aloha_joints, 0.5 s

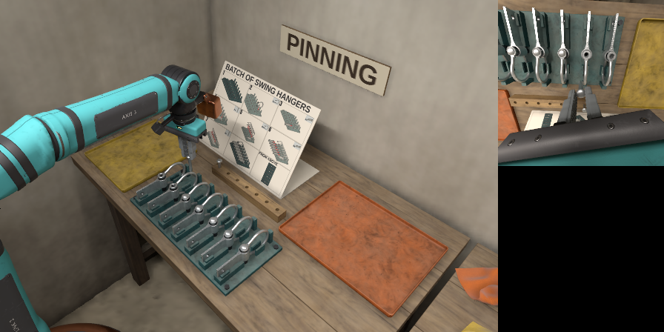R joints -22 -1 99 0 81 -4, 609 220 169, 0 0 -100, -43 90 0, 16. Base. Camera 258 -609 900, 42 62 -66, 83 -56 0
[-0.383, -0.010, 1.736, -0.004, 1.414, -0.062, 0.15, 0.000, 0.000, 0.000]

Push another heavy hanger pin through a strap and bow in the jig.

[-0.429, -0.101, 1.864, -0.004, 1.378, 0.256, 0.00, 0.000, 0.000, 0.000]
